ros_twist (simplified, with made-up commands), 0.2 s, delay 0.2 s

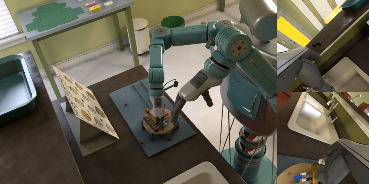R 516 -78 124, 1 0 -100, 54 84 0, 5, tips 18 32 106, 18 61 108, 6 44 64. L 564 240 525, 0 0 -100, -100 0 0, 96, tips 15 12 123, 21 -106 124, 4 -106 125. Base. Camera 876 701 1137, -25 -69 -68, -89 44 -13

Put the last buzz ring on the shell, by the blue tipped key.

right_twist: {linear: {x: -0.071, y: -0.017, z: -0.091}, angular: {x: 0.00, y: 0.00, z: -0.11}}
right_gripper: {position: 0.000}
right_thumb: {thumb_x: 0.000, thumb_y: 0.000, thumb_z: 0.000}
right_index: {index_x: 0.000, index_y: 0.000, index_z: 0.000}
right_middle: {middle_x: 0.000, middle_y: 0.000, middle_z: 0.000}
left_twist: {linear: {x: 0.000, y: 0.000, z: 0.000}, angular: {x: 0.00, y: 0.00, z: 0.00}}
left_gripper: {position: 0.096}
left_thumb: {thumb_x: 0.000, thumb_y: 0.000, thumb_z: 0.000}
left_index: {index_x: 0.000, index_y: 0.000, index_z: 0.000}
left_middle: {middle_x: 0.000, middle_y: 0.000, middle_z: 0.000}
cmd_vel: {linear: {x: 0.000, y: 0.000}, angular: {z: 0.00}}
